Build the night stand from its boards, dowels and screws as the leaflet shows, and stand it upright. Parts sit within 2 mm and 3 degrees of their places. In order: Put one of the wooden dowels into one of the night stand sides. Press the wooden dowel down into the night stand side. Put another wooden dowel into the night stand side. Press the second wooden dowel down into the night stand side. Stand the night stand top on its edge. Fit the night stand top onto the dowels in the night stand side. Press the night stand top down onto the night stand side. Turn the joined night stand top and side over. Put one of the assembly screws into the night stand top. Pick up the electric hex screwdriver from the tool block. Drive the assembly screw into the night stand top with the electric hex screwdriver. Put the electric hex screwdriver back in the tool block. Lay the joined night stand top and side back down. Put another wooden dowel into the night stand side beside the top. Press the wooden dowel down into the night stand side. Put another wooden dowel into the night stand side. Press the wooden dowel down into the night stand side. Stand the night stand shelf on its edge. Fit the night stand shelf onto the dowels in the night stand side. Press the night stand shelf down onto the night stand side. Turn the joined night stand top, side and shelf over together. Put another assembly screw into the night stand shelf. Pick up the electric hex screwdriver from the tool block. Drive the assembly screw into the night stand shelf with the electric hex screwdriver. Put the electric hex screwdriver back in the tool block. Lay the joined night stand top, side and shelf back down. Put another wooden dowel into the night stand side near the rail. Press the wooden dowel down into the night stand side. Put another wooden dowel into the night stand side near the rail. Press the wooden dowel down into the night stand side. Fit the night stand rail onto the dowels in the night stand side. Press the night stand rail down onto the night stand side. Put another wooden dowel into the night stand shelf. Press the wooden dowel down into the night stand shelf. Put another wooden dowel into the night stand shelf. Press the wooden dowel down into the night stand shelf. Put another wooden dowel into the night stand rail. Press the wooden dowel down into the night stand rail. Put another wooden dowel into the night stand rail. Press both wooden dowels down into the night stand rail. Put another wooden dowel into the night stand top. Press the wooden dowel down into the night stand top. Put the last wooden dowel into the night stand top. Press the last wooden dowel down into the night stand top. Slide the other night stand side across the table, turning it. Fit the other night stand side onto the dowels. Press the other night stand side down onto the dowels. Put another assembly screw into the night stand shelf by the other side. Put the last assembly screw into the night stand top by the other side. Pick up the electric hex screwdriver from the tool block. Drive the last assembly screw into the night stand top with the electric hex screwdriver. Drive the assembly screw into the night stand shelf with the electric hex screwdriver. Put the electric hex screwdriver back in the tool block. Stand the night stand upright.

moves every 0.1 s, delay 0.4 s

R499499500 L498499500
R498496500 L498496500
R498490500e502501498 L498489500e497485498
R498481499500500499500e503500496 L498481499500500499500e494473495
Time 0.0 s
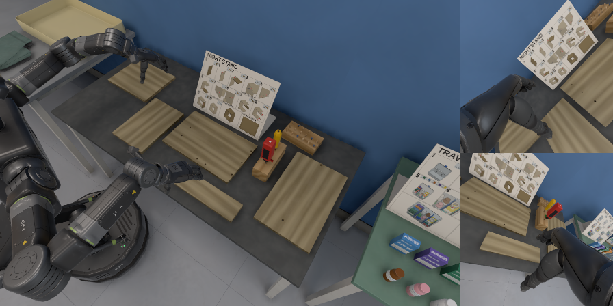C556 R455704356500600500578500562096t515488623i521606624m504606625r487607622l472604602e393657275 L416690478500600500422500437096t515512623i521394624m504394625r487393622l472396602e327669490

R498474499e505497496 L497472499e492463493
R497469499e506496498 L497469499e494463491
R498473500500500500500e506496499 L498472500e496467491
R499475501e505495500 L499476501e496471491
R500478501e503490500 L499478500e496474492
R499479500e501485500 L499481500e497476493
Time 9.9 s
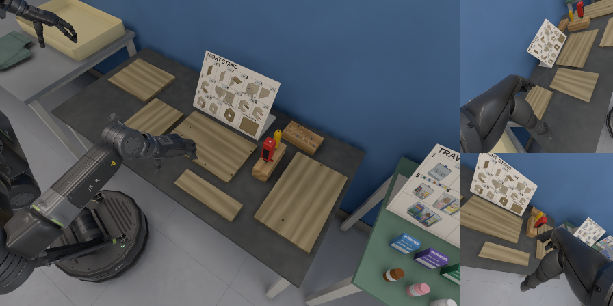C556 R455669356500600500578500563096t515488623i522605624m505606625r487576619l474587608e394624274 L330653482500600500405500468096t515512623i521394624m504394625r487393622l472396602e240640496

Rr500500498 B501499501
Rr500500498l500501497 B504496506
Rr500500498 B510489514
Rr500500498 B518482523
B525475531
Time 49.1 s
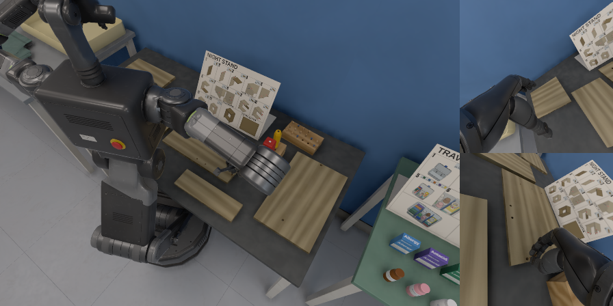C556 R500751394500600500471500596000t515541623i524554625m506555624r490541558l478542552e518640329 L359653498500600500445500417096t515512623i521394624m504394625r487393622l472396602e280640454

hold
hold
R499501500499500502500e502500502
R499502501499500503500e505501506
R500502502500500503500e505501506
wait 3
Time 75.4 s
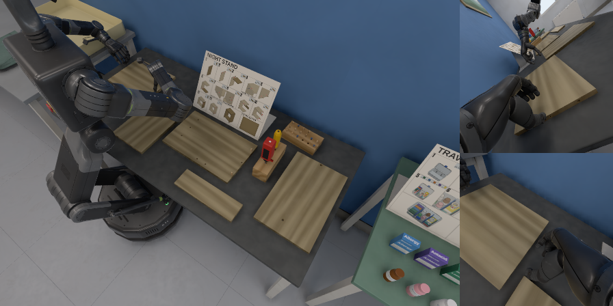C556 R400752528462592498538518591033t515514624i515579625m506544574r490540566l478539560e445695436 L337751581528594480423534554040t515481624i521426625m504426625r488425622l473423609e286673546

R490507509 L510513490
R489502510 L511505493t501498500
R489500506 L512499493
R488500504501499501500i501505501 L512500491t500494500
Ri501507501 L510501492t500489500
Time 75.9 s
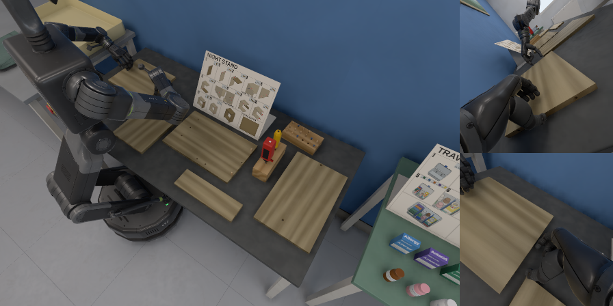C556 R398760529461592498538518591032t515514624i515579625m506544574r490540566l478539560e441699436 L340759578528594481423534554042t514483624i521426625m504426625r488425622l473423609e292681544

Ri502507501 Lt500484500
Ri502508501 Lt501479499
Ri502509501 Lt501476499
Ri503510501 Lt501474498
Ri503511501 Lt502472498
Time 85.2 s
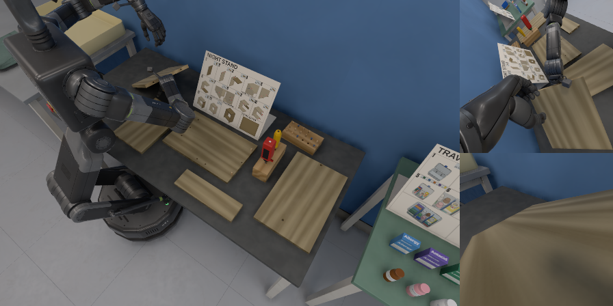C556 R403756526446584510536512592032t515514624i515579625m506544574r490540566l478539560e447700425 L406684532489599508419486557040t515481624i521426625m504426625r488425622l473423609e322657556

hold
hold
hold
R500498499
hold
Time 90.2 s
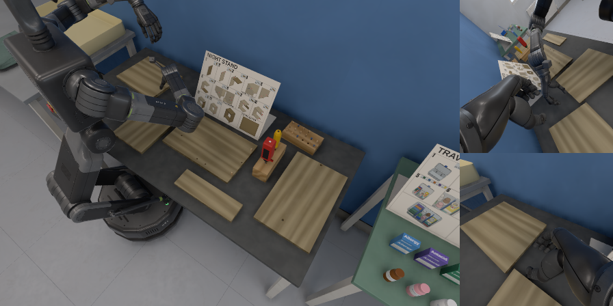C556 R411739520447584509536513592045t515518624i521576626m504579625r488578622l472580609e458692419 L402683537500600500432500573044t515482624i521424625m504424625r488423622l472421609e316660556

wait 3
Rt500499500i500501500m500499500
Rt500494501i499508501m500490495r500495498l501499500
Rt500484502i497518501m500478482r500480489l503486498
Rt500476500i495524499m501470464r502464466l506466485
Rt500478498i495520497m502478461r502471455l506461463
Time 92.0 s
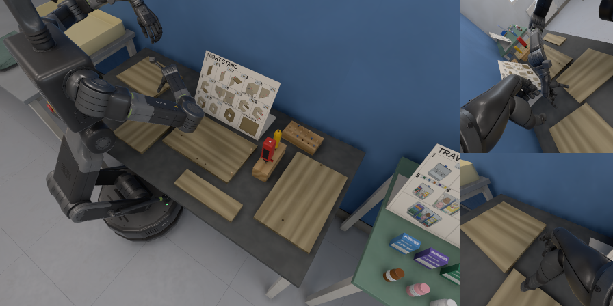C556 R412739519447584510537513592072t515488623i515606624m506544575r490540567l479538562e458692419 L403683537500600500432500573044t515482624i521424625m504424625r488423622l472421609e316660556

B499500478
hold
hold
hold
L501499499
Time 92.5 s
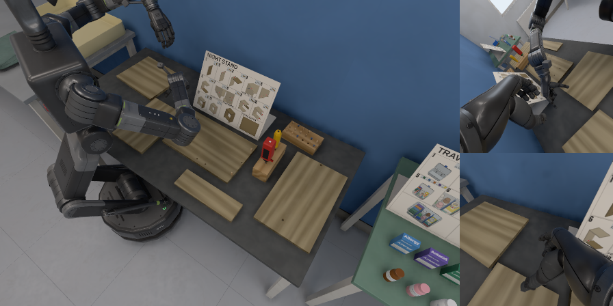C556 R425739509449584518550513585072t515488623i515606624m506544574r490540566l479539560e455692403 L419683528500600500444500583044t515482624i521424625m504424625r488423622l472421609e335660560

hold
hold
hold
hold
hold
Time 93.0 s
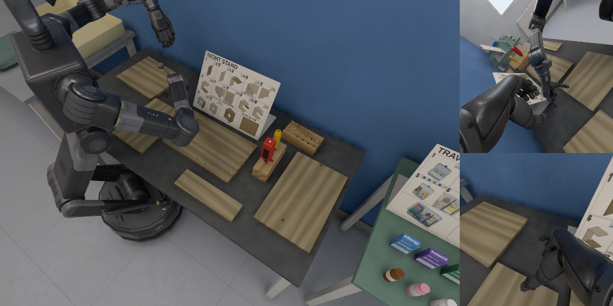C556 R425739509449584518551513585072t515488623i515606624m506544574r490540566l479539560e454692402 L419683528500600500444500583044t515482624i521424625m504424625r488423622l472421609e336660560

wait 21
R498500502t500510502i500497501 L491505505t501498500r500502500l500502500
R495502504499499499500t500515502i500491502 L482513513t501493500i500503500m500502500
R492504508498499498500t500516501i500489501 L470521523500499499500t500499500i500502500
R490505511498499497500t500512500i500488500 L463527529499499498500t500494499i500503500m500502500
R489505512498499497500t500510500i500489500 L459530532499499498500t500502500i500500501
R489505512498498497500t500507500i500488500 L459531532499499498500t500502500i500499500
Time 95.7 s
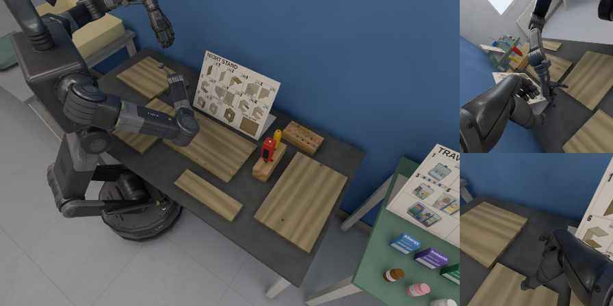C556 R424739510449584518551513585066t515493624i515604624m506544574r490540566l479539560e454692402 L417684529500600500444500583043t515482624i521424625m504424625r488424622l472422609e335660560

R490505511497498497500t500509500i500494501 L460530531498498497500i500499500
R490506511497499497500t502525496i502479498m500500497r500500498l500500498 L460532532497497497500
R489505511498499497500t500502500i500497500m499500500r500499500l501500500 L461533532497496497500
R489506512498499497500t501511498i501484497m500500499r500500499l500500499 L461534533497496497500
R490506512498498497500t499489501i499507500m500500501r500500501l500500501 L462534532496496497500
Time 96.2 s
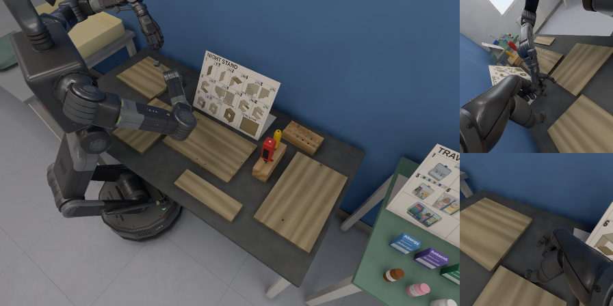C556 R420742515452587513549514586037t515511625i515584625m506544574r490540566l479539560e451693410 L399698544504600499443503582039t515479624i521426626m504426625r488425622l472423609e314663560

R490506512498498497500m500500501 L462535532496495496500
R490505511498499497500 L463536532495495496500e484494494
R490504510498499498500 L463537532495494496500
R491504509498499498500 L464537531495494496500
R493504508498499498500 L464538530495494496500
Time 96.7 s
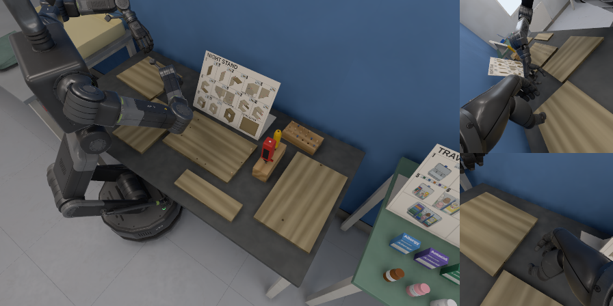C556 R415746521456589508547516587022t515521624i516573625m506544573r490540565l478539559e447693419 L381715560510599492438512578040t515480624i521425626m504426625r488425622l472423609e296660555

R493504508498499498500 L465539530495494495500
R494503507499499498500 L465538530494494495500
R494503507499499498500 L468536527495494496500
R494503507499499498500e494496513 L471532524495495497500
R495502505 L479523516497496498500
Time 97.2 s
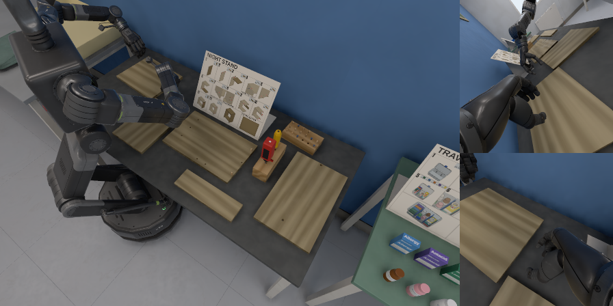C556 R411748526459591504547517587031t515515624i515579625m506544574r490540566l478539560e443693426 L364733575518597485432524569040t515480624i521425626m504426625r488425622l472423609e291660553

R497501503 L486515510498497499500
R498500501 L494506504
hold
hold
R500499499499500500500 L500498499500500500500
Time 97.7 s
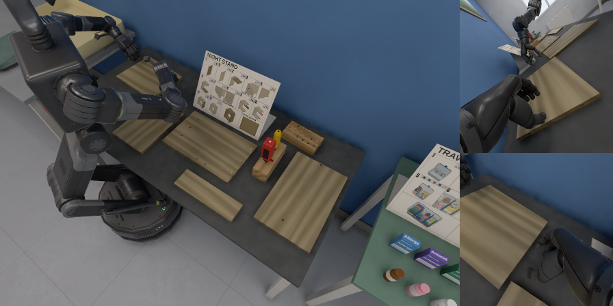C556 R408750530461592501546518587031t515515624i515579625m506544574r490540566l478539560e440692431 L351748587526594478428534561040t515480624i521425626m504426625r488425622l472423609e299674552

L500498499
hold
hold
hold
hold
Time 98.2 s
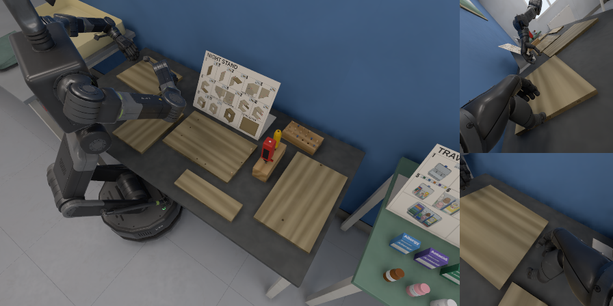C556 R408751530461592501546518587031t515515624i515579625m506544574r490540566l478539560e439692432 L350749588526594478428534560040t515480624i521425626m504426625r488425622l472423609e302676552

L500498499
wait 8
R499507499 L501503498
R498515500 L502509497
R497522501 L503516496
R496521502501500500500 L502519496
R493516504 L503518495
R490508507 L504514495
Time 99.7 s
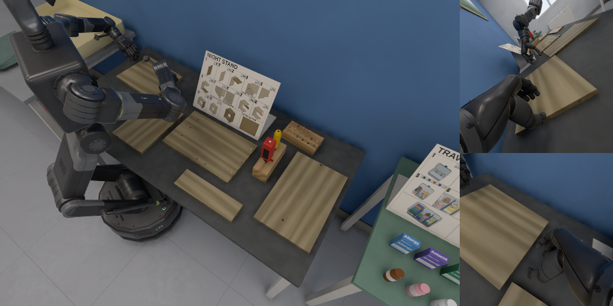C556 R408751530461592501546518587031t515515624i515579625m506544574r490540566l478539560e439692432 L350750588526594478428534560040t515480624i521425626m504426625r488425622l472423609e302676552

R487502510 L505508494
R486500510 L507503493
R486499509i501502501 L508500492
R486499508i502504501 L508501492t500494500
R486499507 L507502493499501499500t501488500
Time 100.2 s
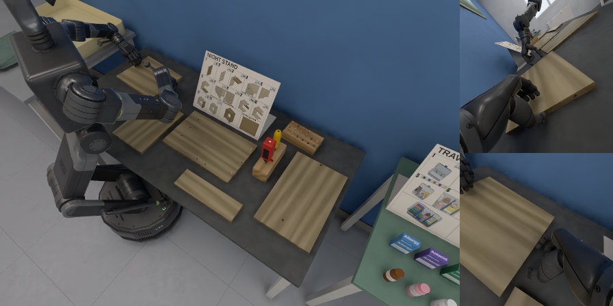C556 R405760532461592501546518587031t515515624i515579625m506544574r490540566l478539560e433696434 L351758586527594478428534560040t515480624i521425626m504426625r488425622l472423609e309682551

Ri502506501 Lt501483500
Ri503507501 Lt502479499
L506503494t502476499
Ri503508502 Lt502474498
Ri504509502 Lt502471498
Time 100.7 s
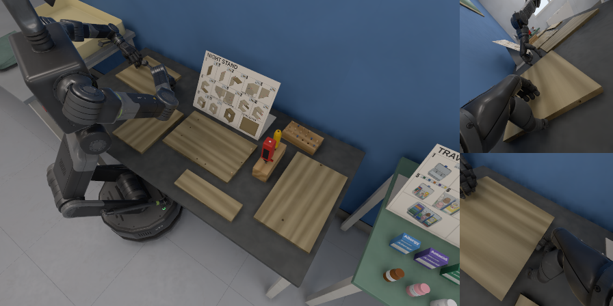C556 R403760535463593501548518586030t515515624i514576625m506543574r490540566l478539560e430695438 L352758585525595480427532560054t514494624i521425626m504426625r488425622l472423609e307682551

Ri504510502 Lt503470497
Ri505511501 Lt503468496
Ri505512501 Lt504467495
Lt504465495
Ri506513501 Lt504464494
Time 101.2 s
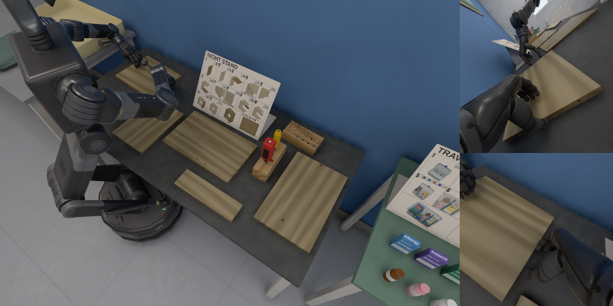C556 R403760535463593502548517586030t515515624i514575625m506543574r490540566l478539560e430695438 L352759586525595480427532560052t514493625i521425626m504426625r488425622l472423609e307682551

Lt505463493
Ri507514500 L510498492498501498500t505463492
Ri507515500 L511493491499501499500t505463492e493493502
R490500503i508515501 L511487491500501500500t505462491
Ri508516501 L512481491501501501500
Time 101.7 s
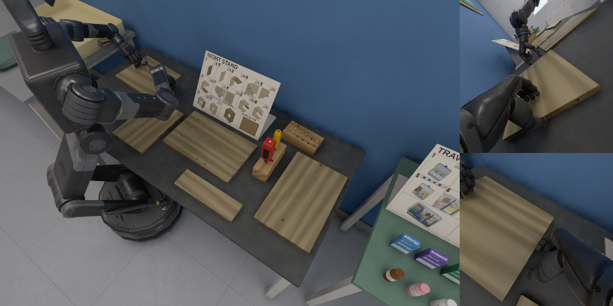C556 R403760535464593502548517586030t515515624i514576625m506543574r490540566l478539560e430695438 L351759586524595480427531560049t514490625i521425626m504426625r488425622l472423609e307681551

L513475489501501502500
R490499502i508515501 L515470488502501503500t503461490
Ri508515501 L517466487503501504500
R491499502i508515501 L518463485504500504500
R491499502501496502500 L521460483504500505500
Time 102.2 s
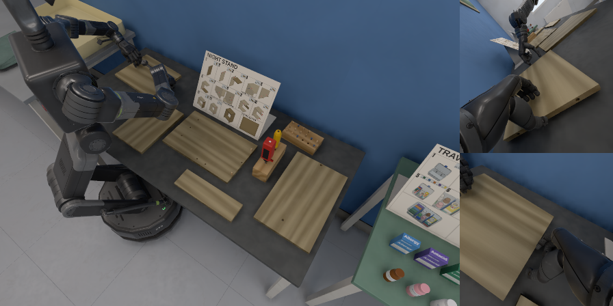C556 R403760535464593502549517586031t515515624i514577625m506543574r490540566l478539560e430695437 L351756586521596483426527561048t515489625i521425626m504426625r488425622l472423609e301676552

L523458481504501505500t503462490
R491499502 L525458479504501505500
R491499502i508510500 L527458478504501505500
R492499501502496503500i508509500 L528460476503501505500t502462490
R494499500503496505500i508507500 L530463476503501505500
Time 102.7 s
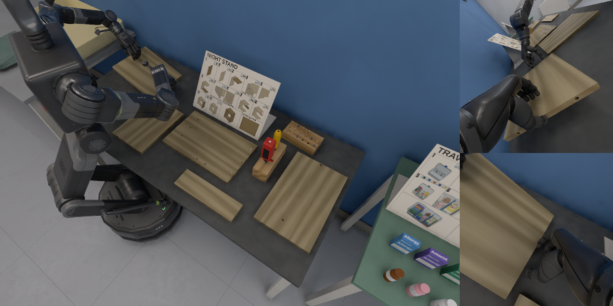C556 R404760534463593502549518586033t515514624i515582626m506543574r490540566l478539560e431695437 L354740584511599491423514563047t515487625i521425626m504426625r488425622l472423609e290662553

R496499500503496506500i508506500 L531465474503501505500
R497499499504497506500i507504500 L532466473502501504500
R497499499504497505500i506503500 L533468472502501503500t502464490
R497499499504497505500i505502500 L534470471501500503500t502465490
R498499499504497505500i505500500e504500497 L535473470501500503500t502467491
